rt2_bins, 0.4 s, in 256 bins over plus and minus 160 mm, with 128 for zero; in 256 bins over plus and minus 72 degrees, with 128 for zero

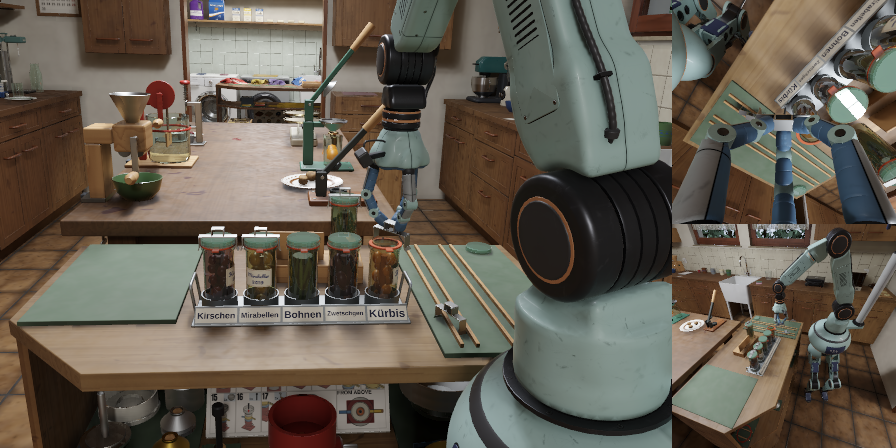R -69 -414 194, -1 -1 -100, -14 -99 1, 11, tips 0 -20 146, 16 9 146, -2 1 144. Base. Camera 407 341 465, -42 -86 -30, -90 43 3

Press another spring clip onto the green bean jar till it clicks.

0 175 68 144 129 129 173 255 128 128 128 128 128 128 128 128 128 128 128 128
